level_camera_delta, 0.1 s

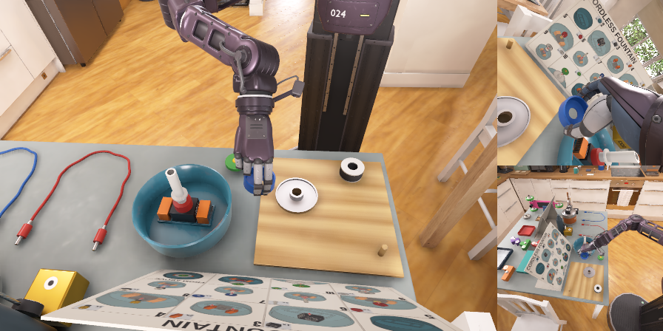R -6 445 347, -9 99 -12, 4 -12 -99, 51, tips 12 6 104, 20 70 105, 5 70 105, -8 34 48, -18 35 43. Base. Camera 1433, -5 76 65, 100 6 0

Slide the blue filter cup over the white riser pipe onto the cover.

R448477502495500504485t501519498i499488499m500492499r500501499l500500500 B500500500
